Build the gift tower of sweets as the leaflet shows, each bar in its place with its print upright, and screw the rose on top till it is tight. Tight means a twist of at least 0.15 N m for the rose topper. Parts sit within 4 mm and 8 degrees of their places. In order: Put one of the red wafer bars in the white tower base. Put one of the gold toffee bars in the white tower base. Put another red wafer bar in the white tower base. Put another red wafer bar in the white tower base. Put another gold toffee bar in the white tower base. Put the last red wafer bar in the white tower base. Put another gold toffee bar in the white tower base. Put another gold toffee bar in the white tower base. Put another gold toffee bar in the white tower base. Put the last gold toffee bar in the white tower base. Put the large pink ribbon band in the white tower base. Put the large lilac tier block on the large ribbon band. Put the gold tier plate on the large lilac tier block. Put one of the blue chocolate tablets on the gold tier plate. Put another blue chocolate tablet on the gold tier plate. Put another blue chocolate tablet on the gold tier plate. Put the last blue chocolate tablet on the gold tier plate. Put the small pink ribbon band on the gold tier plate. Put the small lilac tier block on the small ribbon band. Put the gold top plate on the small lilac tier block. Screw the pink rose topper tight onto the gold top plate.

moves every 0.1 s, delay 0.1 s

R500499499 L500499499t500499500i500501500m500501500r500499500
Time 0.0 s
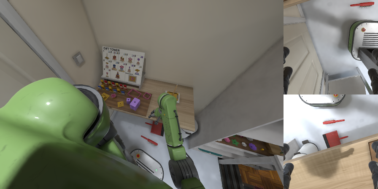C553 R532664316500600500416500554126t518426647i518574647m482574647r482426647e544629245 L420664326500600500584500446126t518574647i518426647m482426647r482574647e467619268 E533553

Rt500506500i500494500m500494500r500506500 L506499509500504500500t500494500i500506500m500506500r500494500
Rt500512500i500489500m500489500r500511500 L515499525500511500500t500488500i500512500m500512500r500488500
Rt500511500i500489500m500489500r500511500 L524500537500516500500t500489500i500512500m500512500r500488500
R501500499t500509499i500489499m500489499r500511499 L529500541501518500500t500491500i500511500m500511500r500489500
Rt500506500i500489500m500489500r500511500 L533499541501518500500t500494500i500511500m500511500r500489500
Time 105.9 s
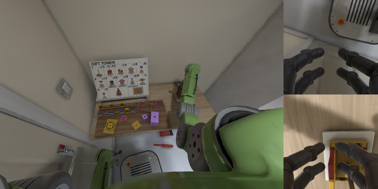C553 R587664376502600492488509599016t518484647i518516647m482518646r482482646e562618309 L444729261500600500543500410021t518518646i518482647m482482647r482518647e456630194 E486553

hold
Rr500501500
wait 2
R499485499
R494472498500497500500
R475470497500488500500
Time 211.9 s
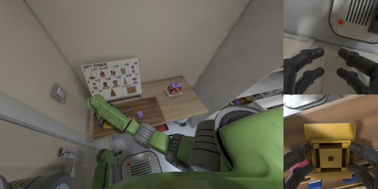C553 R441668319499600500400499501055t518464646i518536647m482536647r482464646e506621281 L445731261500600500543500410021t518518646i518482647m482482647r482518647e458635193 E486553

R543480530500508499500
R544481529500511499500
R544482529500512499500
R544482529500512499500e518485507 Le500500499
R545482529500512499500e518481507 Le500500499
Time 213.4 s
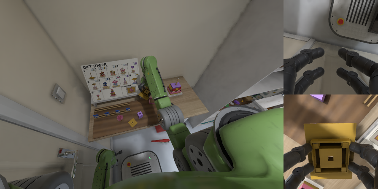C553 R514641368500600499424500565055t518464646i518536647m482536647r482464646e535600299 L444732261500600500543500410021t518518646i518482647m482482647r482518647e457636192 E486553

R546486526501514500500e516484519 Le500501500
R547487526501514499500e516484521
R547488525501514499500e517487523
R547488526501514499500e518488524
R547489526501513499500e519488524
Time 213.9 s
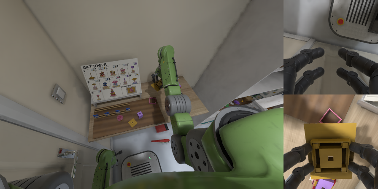C553 R539634383500600499443501582055t518464646i518536647m482536647r482464646e544592311 L444732261500600500543500410021t518518646i518482647m482482647r482518647e457636192 E486553

R547490525501513500500e521487525
R548492525501513500500
R548493524501512499500
R548495524501511499500
R546498522502511500500
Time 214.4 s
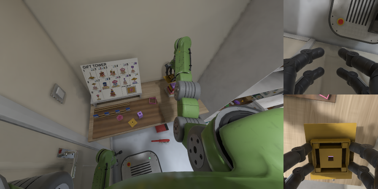C553 R565630397500600498464501593055t518464646i518536647m482536647r482464646e556583325 L444731261500600500543500410021t518518646i518482647m482482647r482518647e457636192 E486553

R538503517502509499500
R528507512501505499500
R514511506501502499500
R504512502
R498508499
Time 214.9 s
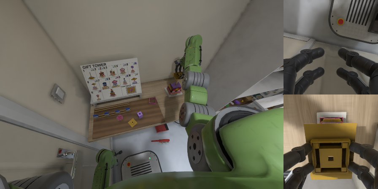C553 R581634404500600499475501597055t518464646i518536647m482536647r482464646e563582331 L444731260500600500543500410021t518518646i518482647m482482647r482518647e457636192 E486553

R498501499501500500500
R499499498501500500500
hold
R499499499
hold
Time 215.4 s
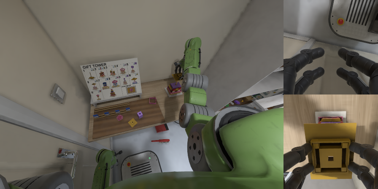C553 R581635405500600500475500597055t518464646i518536647m482536647r482464646e563583330 L444731260500600500543500410021t518518646i518482647m482482647r482518647e457636192 E486553

hold
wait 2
R498498498
R497498497
hold
hold
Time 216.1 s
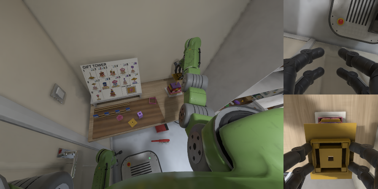C553 R580635404500600500475500597055t518464646i518536647m482536647r482464646e562583330 L444731260500600500543500410021t518518646i518482647m482482647r482518647e457636192 E486553

hold
R499502499
R499505498
R499506498
R499506499
R499508499
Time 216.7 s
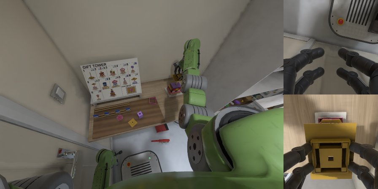C553 R580637404500600500475500597055t518464646i518536647m482536647r482464646e562585330 L444731260500600500543500410021t518518646i518482647m482482647r482518647e457636192 E486553

R499510498
R500509498
R500507499
R499504499
R499502498
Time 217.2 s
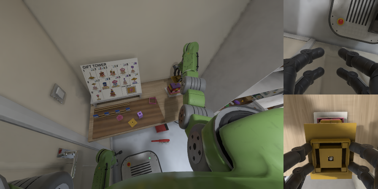C553 R580642404500600500475500597055t518464646i518536647m482536647r482464646e562588330 L444731260500600500543500410021t518518646i518482647m482482647r482518647e457636192 E486553

hold
hold
hold
R499504499
R499511499e500503501
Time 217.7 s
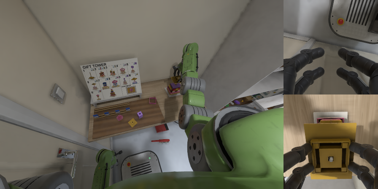C553 R580644404500600500475500597055t518464646i518536647m482536647r482464646e562589330 L444731261500600500543500410021t518518646i518482647m482482647r482518647e457636192 E486553

R499518499e500506499
R499524498e500509498
R499525498
R499521499
R499516499
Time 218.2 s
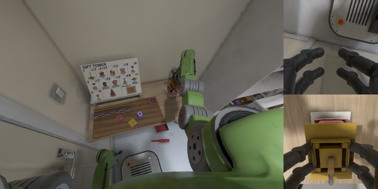C553 R580656404500600499475501597055t518464646i518536647m482536647r482464646e562592329 L444731260500600500543500410021t518518646i518482647m482482647r482518647e457636192 E486553

R499511498
R499506498
R500503498
R499501499
hold
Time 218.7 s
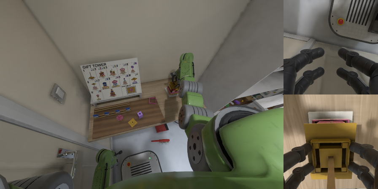C553 R580660404500600500475500597055t518464646i518536647m482536647r482464646e562594329 L444731260500600500543500410021t518518646i518482647m482482647r482518647e457636192 E486553

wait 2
Rt500506499i500492499m500491498r500508499
Rt500499500i500499500m500499500r500501500
Ri500501500m500501500r500499500
Rt500499500i500501500m500501500r500498500
Rt500498500i500502500m500502500r500498500
Rt500497500i500503500m500503500r500498500
Rt500495500i500505500m500506500r500495500
Rm500505500r500496500
Rm500503500
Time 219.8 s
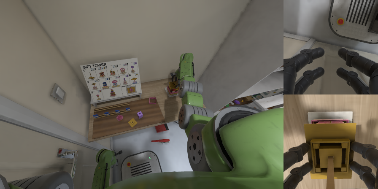C553 R580660404500600500475500597067t518458646i518542647m482542647r482458646e562594329 L444731261500600500543500410021t518518646i518482647m482482647r482518647e457636192 E486553

hold
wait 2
R498493497
R495482496
R483478490
R465485480
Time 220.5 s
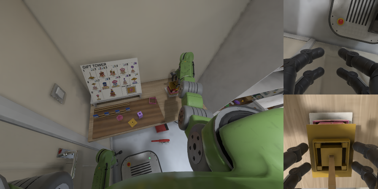C553 R579655404500600500475500597069t518457646i518543647m482543647r482458646e560595327 L444731260500600500543500410021t518518646i518482647m482482647r482518647e457635191 E486553

R451493473
R445496472499498500500
R444499472499493499500
R444501472500486499500
R445502473500480498500
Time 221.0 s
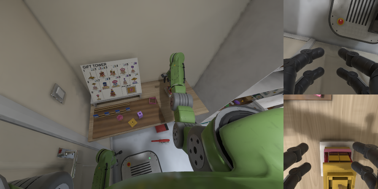C553 R553652390502600501468499595069t518457646i518543647m482543647r482458646e547607312 L444731261500600500543500410021t518518646i518482647m482482647r482518647e457636192 E486553

R445502473500476498500
R445503473500472498500
R444503473501469498500e479504475 Le500499500
R444504473502468498500
R445505473502467498500
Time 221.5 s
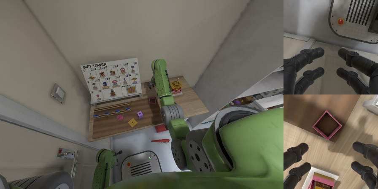C553 R523654376505600506427500568069t518457646i518543647m482543647r482458646e535612298 L444731261500600500543500410021t518518646i518482647m482482647r482518647e457636192 E486553

R446505474502467498500
R447505474503467499500
R447506474503468500500
R447507474503470500500
R448507475502473500500
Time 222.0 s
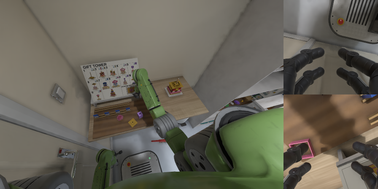C553 R494657363502599513401500513069t518457646i518543647m482543647r482458646e527616288 L444731261500600500543500410021t518518646i518482647m482482647r482518647e457636192 E486553

R449507476502476501500e487502491
R456508479502481501500e488501492
R466509483502487501500
R479509489501492501500
R491511495
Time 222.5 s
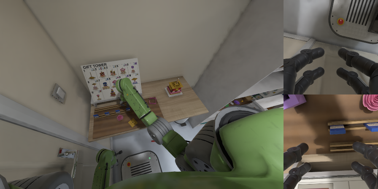C553 R470662352497599517403501477069t518457646i518543647m482543647r482458646e521617284 L444731261500600500543500410021t518518646i518482647m482482647r482518647e457636192 E486553

R499511499
R501505500
hold
hold
hold
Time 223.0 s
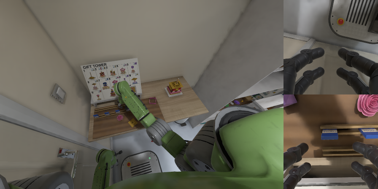C553 R469666351496599517403500476069t518457646i518543647m482543647r482458646e521619284 L444731261500600500543500410021t518518646i518482647m482482647r482518647e457636192 E486553

hold
R502500500
R503500500
hold
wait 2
R500509499t500505500i500495500m500495500r500505500
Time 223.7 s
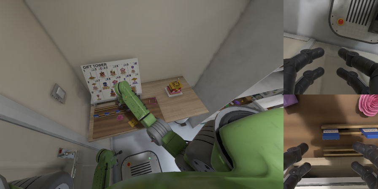C553 R470666352496599517403500476069t518457646i518543647m482543647r482458646e522619284 L444731261500600500543500410021t518518646i518482647m482482647r482518647e457636192 E486553

R500519499t500511500i500489500m500489500r500511500
R500521499t500512500i500488500m500488500r500512500
R501518500t500503500i500495500m500495500r500505500
R501513499t500507499i500490498m500490498r500510498
R501509499t500501500i500499500m500499500r500501500
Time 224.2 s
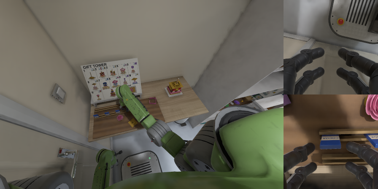C553 R469675352496599517403500476049t518467647i518532647m482532647r482468646e522622284 L444731261500600500543500410021t518518646i518482647m482482647r482518647e457636192 E486553

R501505499t500505499i500493499m500494499r500506499
Rt500500501i500501501m500501501r500498501
hold
Rr500498501
R500500499m500501500
Ri500501500
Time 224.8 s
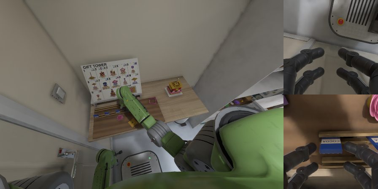C553 R469677352496599517403500476043t518470647i518529647m482529647r482470647e522623283 L444731261500600500543500410021t518518646i518482647m482482647r482518647e457636192 E486553

Rt500504500i500497500m500497500r500503500
Rt500506500i500495500m500495500r500505500
Rt500506500r500505500
Rt500505500i500495500m500495500r500505500
Rt500502500i500498500m500498500r500502500
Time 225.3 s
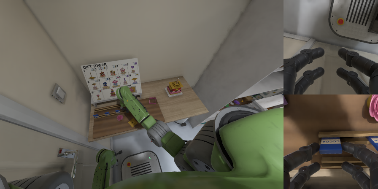C553 R469677352496599517403500476033t518476647i518525647m482525647r482474647e522623283 L444731261500600500543500410021t518518646i518482647m482482647r482518647e457636192 E486553

Rt500506498i500492498m500493498r500507498
Rt500510496i500486495m500487496r500513496
Rt500511496i500484495m500487496r500513496
hold
R501496499t500509498i500487497m500498500r500502500
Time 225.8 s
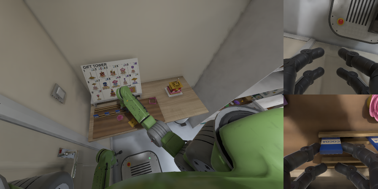C553 R469677352496599517403500476029t518478646i518523646m482511643r482488643e522623283 L444731261500600500543500410021t518518646i518482647m482482647r482518647e457636192 E486553

R501492499t500507498i500490497m500503501r500497501
R501488500t500505499i500492498m500506502r500494502
R500485500t500504499i500494499m500507502r500493502
R500480499t500503499i500495499m500506502r500494502
R501478499i500496499m500505501r500495501
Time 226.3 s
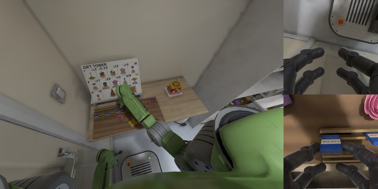C553 R469672352496598517403500476030t518478647i518524647m482517645r482483645e522622284 L444731261500600500543500410021t518518646i518482647m482482647r482518647e457636192 E486553

R501483500t500503499i500496499
R501492499i500495499
R500497499t500506499i500492498m500497500r500503500
Rt500507498i500489497m500494499r500506499
Rt500508498i500488497
